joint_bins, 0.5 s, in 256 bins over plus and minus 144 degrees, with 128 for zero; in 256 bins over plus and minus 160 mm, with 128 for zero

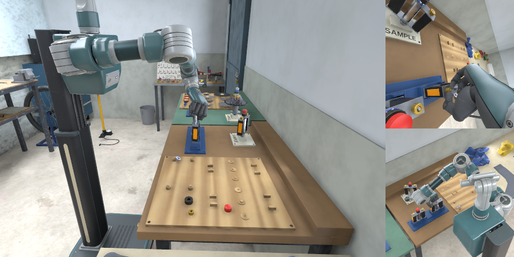R joints 98 0 -113 95 83 -106 130, 450 35 106, -24 -25 -94, 71 -70 0, 1, tips 18 35 106, 18 58 108, 6 45 63, -10 42 56, -22 42 51. Torso joints 729. Base. Camera 498 -869 440, -6 92 -38, 100 7 1

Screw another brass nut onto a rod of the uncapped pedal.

132 131 125 140 115 138 113 9 127 119 132 126 137 133 128 128 128 128 127 128 128 128 128 128 128 128 128
